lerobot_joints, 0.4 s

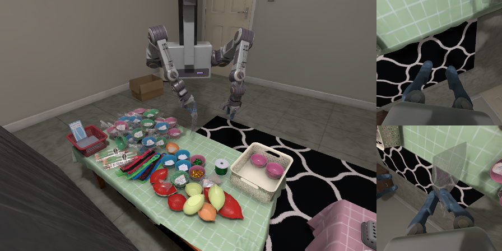R joints 137 -10 23 120 -18 -2 31, 314 15 220, 5 49 -87, -9 -86 -49, 1. L joints 132 13 12 105 19 -41 -85, 355 223 208, -25 -7 -97, -93 -25 26, 27. Torso joints 181. Base. Camera 1315 -72 770, -84 5 -55, 6 100 -1
{"right_j1.pos": 136.7, "right_j2.pos": -10.4, "right_j3.pos": 22.5, "right_j4.pos": 119.9, "right_j5.pos": -17.7, "right_j6.pos": -1.8, "right_j7.pos": 31.3, "right_grip.pos": 2, "left_j1.pos": 131.5, "left_j2.pos": 13.5, "left_j3.pos": 12.1, "left_j4.pos": 105.2, "left_j5.pos": 18.8, "left_j6.pos": -40.8, "left_j7.pos": -85.2, "left_grip.pos": 38, "t1.pos": 181.4, "forward.pos": 0.0, "left.pos": 0.0, "turn_left.pos": 0.0}

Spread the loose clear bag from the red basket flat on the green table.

{"right_j1.pos": 135.8, "right_j2.pos": -10.2, "right_j3.pos": 23.2, "right_j4.pos": 119.3, "right_j5.pos": -17.1, "right_j6.pos": -1.9, "right_j7.pos": 30.5, "right_grip.pos": 0, "left_j1.pos": 131.5, "left_j2.pos": 13.5, "left_j3.pos": 12.1, "left_j4.pos": 105.2, "left_j5.pos": 18.7, "left_j6.pos": -40.8, "left_j7.pos": -85.2, "left_grip.pos": 38, "t1.pos": 181.7, "forward.pos": 0.0, "left.pos": 0.2, "turn_left.pos": 0.0}
